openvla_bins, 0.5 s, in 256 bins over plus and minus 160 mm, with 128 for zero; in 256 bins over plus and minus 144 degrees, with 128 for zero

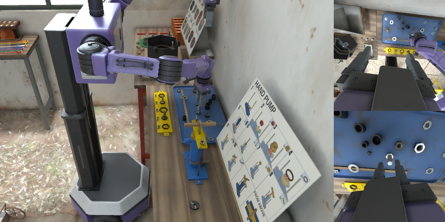R 170 -48 1442, -3 79 62, 35 58 -73, 30. L 195 -439 1370, -2 79 62, 0 62 -79, 94. Base. Camera 931, 2 -79 -62

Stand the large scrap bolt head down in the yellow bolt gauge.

128 139 136 128 129 128 81 128 128 128 128 128 128 255 128 128 128
